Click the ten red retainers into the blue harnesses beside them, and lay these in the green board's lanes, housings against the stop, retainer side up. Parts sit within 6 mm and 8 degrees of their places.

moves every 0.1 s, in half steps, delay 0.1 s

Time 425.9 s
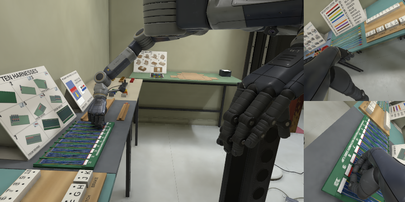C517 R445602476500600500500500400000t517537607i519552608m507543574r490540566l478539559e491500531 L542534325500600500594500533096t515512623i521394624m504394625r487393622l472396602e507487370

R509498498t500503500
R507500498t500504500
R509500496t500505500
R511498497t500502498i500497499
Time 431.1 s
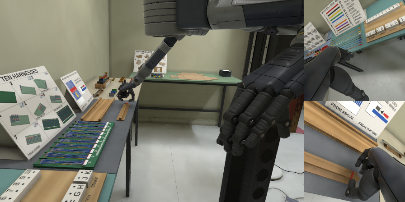C517 R463598568500600500402500521020t517523607i517572608m507544574r490540566l478539559e537486557 L542534326500600500594500533096t515512623i521394624m504394625r487393622l472396602e507487371

R503500503500502500500
hold
hold
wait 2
R501506498
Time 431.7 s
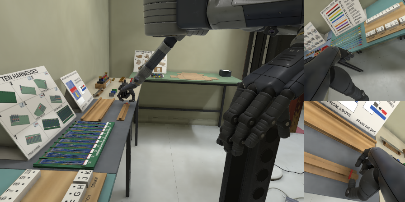C517 R463598568500600500402500522020t517523607i517572608m507544574r490540566l478539559e537486557 L542534326500600500594500533096t515512623i521394624m504394625r487393622l472396602e507487370

R501512498
R501514498
R501512498
hold
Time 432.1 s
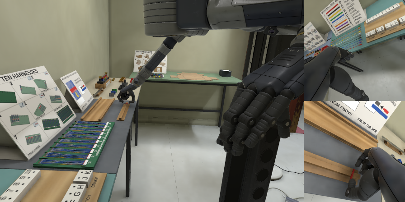C517 R463601568500600500402500522020t517523607i517572608m507544574r490540566l478539559e536489557 L542534326500600500594500533096t515512623i521394624m504394625r487393622l472396602e507487371

R502500499
hold
hold
Rt500505500i500495500
hold
